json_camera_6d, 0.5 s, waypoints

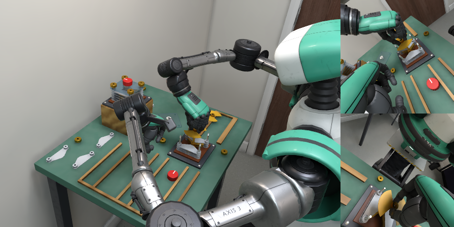R 83 50 1011, -7 82 57, 87 33 -37, 3, tips 15 34 124, 16 59 125, 7 45 62, -10 43 56, -22 42 51. L -49 98 918, -7 82 57, -46 48 -75, 13, tips 18 -27 106, 17 -67 108, 7 -43 74, -10 -40 66, -22 -39 59. Base. Camera 709, 8 -82 -57
{"right": {"position": [0.083, 0.050, 1.011], "rotation": [0.496, -0.465, 0.733, 0.866, 0.333, -0.374], "gripper": 0.003, "thumb": [0.015, 0.034, 0.124], "index": [0.016, 0.059, 0.125], "middle": [0.007, 0.045, 0.062], "ring": [-0.010, 0.043, 0.056], "little": [-0.022, 0.042, 0.051]}, "left": {"position": [-0.049, 0.098, 0.918], "rotation": [0.887, 0.313, -0.339, -0.455, 0.478, -0.751], "gripper": 0.013, "thumb": [0.018, -0.027, 0.106], "index": [0.017, -0.067, 0.108], "middle": [0.007, -0.043, 0.074], "ring": [-0.010, -0.040, 0.066], "little": [-0.022, -0.039, 0.059]}, "base": [0.000, 0.000, 0.000]}

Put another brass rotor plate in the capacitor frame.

{"right": {"position": [0.082, 0.057, 1.016], "rotation": [0.496, -0.465, 0.733, 0.865, 0.334, -0.374], "gripper": 0.000, "thumb": [0.016, 0.046, 0.121], "index": [0.017, 0.047, 0.121], "middle": [0.007, 0.045, 0.062], "ring": [-0.010, 0.043, 0.056], "little": [-0.021, 0.041, 0.051]}, "left": {"position": [-0.049, 0.098, 0.917], "rotation": [0.887, 0.313, -0.339, -0.456, 0.478, -0.751], "gripper": 0.013, "thumb": [0.018, -0.027, 0.107], "index": [0.017, -0.067, 0.108], "middle": [0.007, -0.044, 0.074], "ring": [-0.010, -0.040, 0.065], "little": [-0.021, -0.039, 0.059]}, "base": [0.000, 0.000, 0.000]}
